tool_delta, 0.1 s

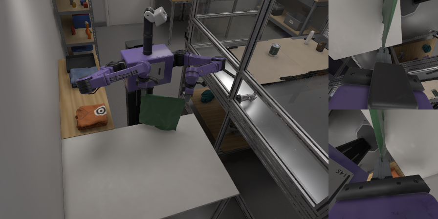R -59 1004 1152, 1 100 6, -10 6 -99, 2. L 222 1003 1121, 1 100 7, 11 -7 99, 2. Base. Camera 1329, 5 70 71, 100 -7 0

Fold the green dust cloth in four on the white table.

R499516506498500500498 L499484506503500500498 B500500500
